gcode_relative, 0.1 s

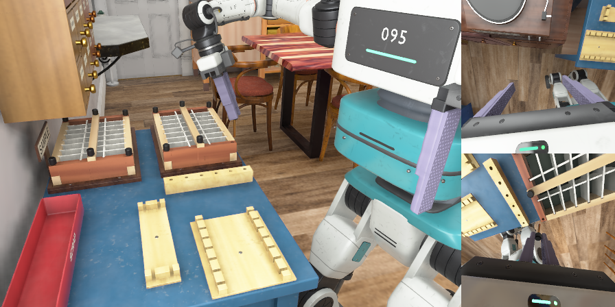R 226 -385 904, -25 24 -94, -68 -73 -1, 17. L 330 290 1029, 0 0 -100, 0 -100 0, 128. Base. Camera 676 406 1263, -43 -77 -47, -87 49 0

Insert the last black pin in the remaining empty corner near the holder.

T1 G91 G1 X-0.4 Y-2.5 Z-4.2 A0.0 B0.0 C0.0 S7.6
